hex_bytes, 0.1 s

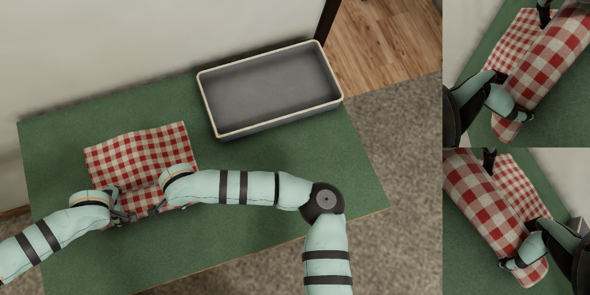R -115 1010 232, 13 94 -30, -38 33 86, 61, tips 15 3 104, 17 78 105, 3 76 105. L -265 1010 190, 5 95 -32, 14 -32 -94, 60, tips 16 -3 104, 17 -76 105, 3 -75 105. Camera 1041, -1 94 33, 100 1 0

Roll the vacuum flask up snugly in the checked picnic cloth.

7FF7EB8098588048086C880080080080080080080080080080481580E7A77FF8066F9800800800800800800800800800
